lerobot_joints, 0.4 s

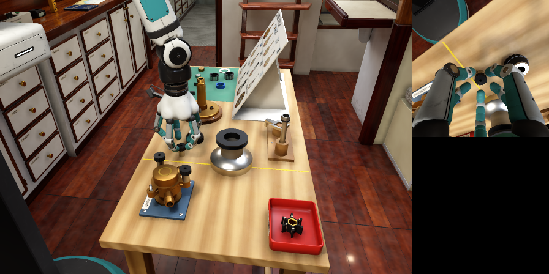R joints -35 50 111 0 20 24, 445 267 49, 0 0 -100, 98 17 0, 40, tips 0 -29 146, 27 -9 146, 16 23 146, -16 23 146, -27 -9 146. Torso joints 864. Base. Camera 685 -391 529, -20 80 -56, 97 23 -2
{"j1.pos": -34.6, "j2.pos": 49.8, "j3.pos": 110.6, "j4.pos": 0.3, "j5.pos": 19.7, "j6.pos": 24.4, "grip.pos": 26, "thumb_x.pos": 0.0, "thumb_y.pos": -28.5, "thumb_z.pos": 146.5, "index_x.pos": 27.2, "index_y.pos": -9.1, "index_z.pos": 146.4, "middle_x.pos": 16.2, "middle_y.pos": 22.8, "middle_z.pos": 146.3, "ring_x.pos": -16.1, "ring_y.pos": 23.0, "ring_z.pos": 146.3, "little_x.pos": -26.9, "little_y.pos": -8.8, "little_z.pos": 146.3, "t1.pos": 864.2, "forward.pos": 0.0, "left.pos": 0.0, "turn_left.pos": 0.0}

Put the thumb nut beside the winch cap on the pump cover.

{"j1.pos": -34.6, "j2.pos": 51.7, "j3.pos": 109.8, "j4.pos": 0.3, "j5.pos": 18.6, "j6.pos": 24.4, "grip.pos": 26, "thumb_x.pos": 0.0, "thumb_y.pos": -28.7, "thumb_z.pos": 146.5, "index_x.pos": 27.5, "index_y.pos": -9.3, "index_z.pos": 146.5, "middle_x.pos": 16.3, "middle_y.pos": 23.2, "middle_z.pos": 146.4, "ring_x.pos": -16.3, "ring_y.pos": 23.3, "ring_z.pos": 146.4, "little_x.pos": -27.2, "little_y.pos": -9.0, "little_z.pos": 146.4, "t1.pos": 864.3, "forward.pos": -0.1, "left.pos": 0.0, "turn_left.pos": 0.0}
